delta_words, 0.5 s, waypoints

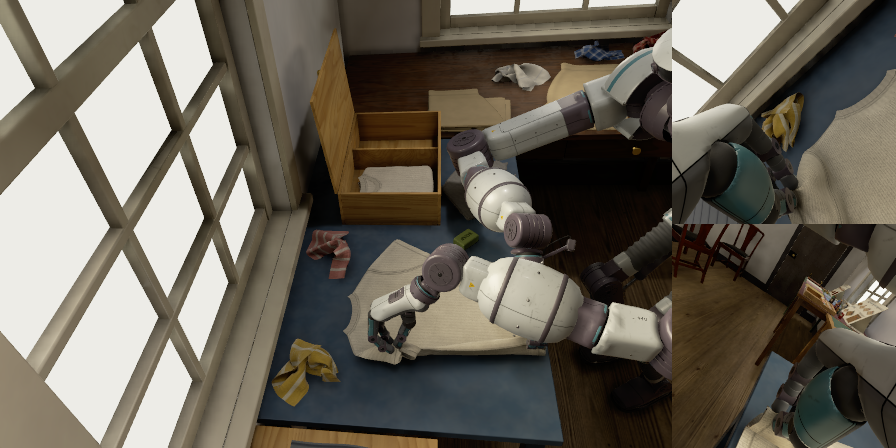R 342 1093 750, -2 97 -22, -13 -22 -97, 0, tips 22 50 152, 29 67 154, 7 65 153. L 12 1051 738, -1 98 -21, 100 0 -8, 0, tips 22 -49 152, 32 -67 154, 6 -65 153. Base. Camera 1156, -8 67 74, 99 11 0

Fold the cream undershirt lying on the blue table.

R right 0t503521492i499484493m500494497 L right 3 up 16 away 50 tipnear 5 cw 3t502478491i498517493m501505498
